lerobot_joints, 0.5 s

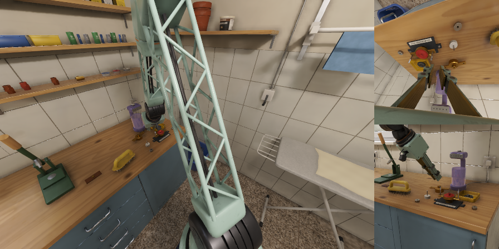R joints 22 29 134 -1 -22 0, 723 -276 142, 58 -23 -78, 36 93 -1, 20. Torso joints 147. Base. Camera 35 142 713, 51 -63 -58, -78 -63 0
{"j1.pos": 21.9, "j2.pos": 29.0, "j3.pos": 134.0, "j4.pos": -1.1, "j5.pos": -21.8, "j6.pos": -0.1, "grip.pos": 11, "t1.pos": 147.4, "forward.pos": 0.0, "left.pos": 0.0, "turn_left.pos": 0.0}

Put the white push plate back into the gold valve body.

{"j1.pos": 17.3, "j2.pos": 33.5, "j3.pos": 137.9, "j4.pos": -0.4, "j5.pos": -30.8, "j6.pos": 0.1, "grip.pos": 11, "t1.pos": 147.4, "forward.pos": 0.0, "left.pos": 0.0, "turn_left.pos": 0.0}
